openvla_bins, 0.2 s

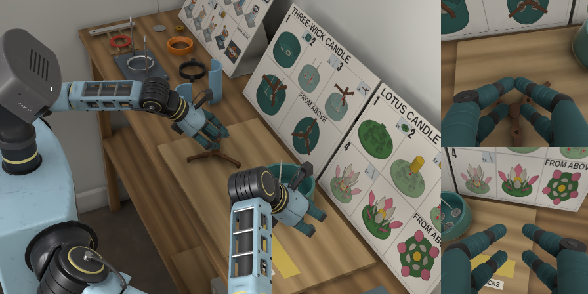R 181 139 1423, 56 30 77, 58 51 -63, 18, tips 19 -17 131, 19 17 131, -19 17 131, -19 -17 131. L -4 -26 1793, 69 44 58, 24 61 -75, 0, tips 19 7 130, 19 -7 131, -19 -14 131, -19 14 131. Base. Camera 1188, 0 -77 -63

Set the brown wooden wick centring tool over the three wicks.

128 128 128 128 128 128 40 128 128 128 128 128 128 128 128 128 128 128 128 129 124 123 128 127 128 0 128 128 128 128 128 128 128 128 128 128 128 128 128 128 128
